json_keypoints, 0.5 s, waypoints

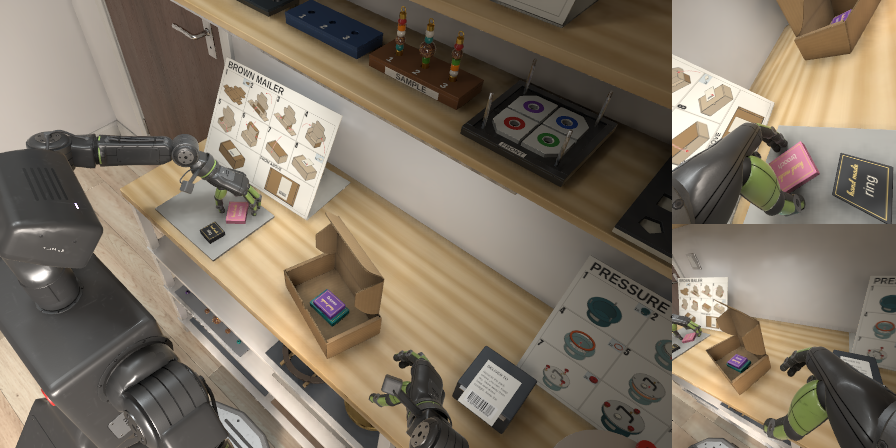R 353 -388 982, -8 64 -76, 99 12 0, 71, tips 15 4 124, 24 90 126, 6 90 125, -10 41 66, -22 39 59. L 507 260 822, 0 0 -100, -68 74 0, 72, tips 15 -3 125, 24 -90 126, 6 -90 125, -10 -41 65, -21 -39 60. Base. Camera -10 -604 1876, 47 46 -75, 69 -72 0
{"right": {"points": [362.5, -464.5, 1073.4, 307.7, -393.1, 981.8, 398.3, -382.2, 981.5], "thumb": [14.5, 3.8, 124.1], "index": [23.8, 90.2, 125.6], "middle": [6.3, 89.8, 125.5], "ring": [-9.7, 40.6, 66.0], "little": [-21.5, 39.5, 59.3]}, "left": {"points": [507.1, 260.0, 942.4, 476.1, 294.2, 822.4, 538.6, 226.4, 822.4], "thumb": [15.0, -3.2, 124.5], "index": [23.7, -90.4, 125.6], "middle": [6.3, -90.4, 125.1], "ring": [-9.7, -40.6, 65.5], "little": [-21.0, -38.8, 59.7]}, "base": [0.0, 0.0, 0.000]}

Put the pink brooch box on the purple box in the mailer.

{"right": {"points": [362.7, -464.5, 1073.2, 307.6, -393.1, 981.7, 398.8, -382.2, 981.5], "thumb": [14.5, 3.3, 124.9], "index": [24.1, 89.8, 125.3], "middle": [6.2, 89.6, 125.2], "ring": [-9.8, 40.6, 66.1], "little": [-21.3, 39.5, 59.4]}, "left": {"points": [506.9, 260.2, 941.0, 481.1, 288.4, 821.1, 532.3, 233.1, 820.8], "thumb": [15.2, -12.3, 124.5], "index": [23.6, -81.5, 125.6], "middle": [6.3, -83.4, 125.0], "ring": [-9.7, -40.7, 65.3], "little": [-20.7, -38.7, 59.7]}, "base": [0.0, 0.1, 0.000]}
